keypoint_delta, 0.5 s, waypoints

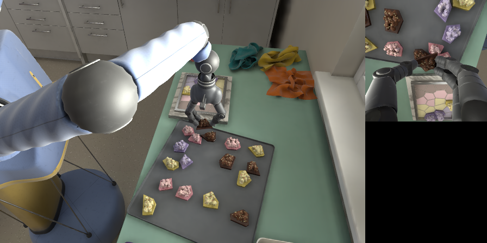R 63 732 696, 1 100 -1, -96 1 27, 40, tips 0 -32 177, 15 31 178, -15 31 178. Base. Camera 835, -2 73 69, 100 3 0

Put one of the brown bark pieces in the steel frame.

R469501625482501495519500509t500508498i500495499m500494499 B500500500
